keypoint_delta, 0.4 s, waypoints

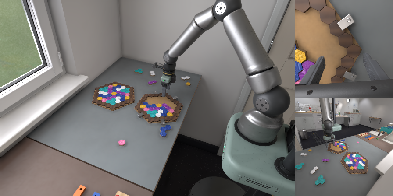R 128 695 956, -3 100 1, 40 0 92, 72. Base. Camera 748, 2 62 79, 100 -3 0

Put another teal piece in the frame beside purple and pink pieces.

R535501655488499505490499505 B500500500
